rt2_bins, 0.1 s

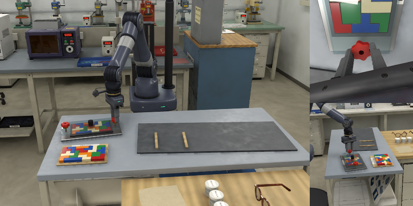R 501 -191 58, 0 0 -100, -92 -40 0, 34. Base. Camera 1923 -145 716, -92 10 -38, 11 99 0

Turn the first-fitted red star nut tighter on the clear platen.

0 128 128 128 128 128 122 195 128 128 128
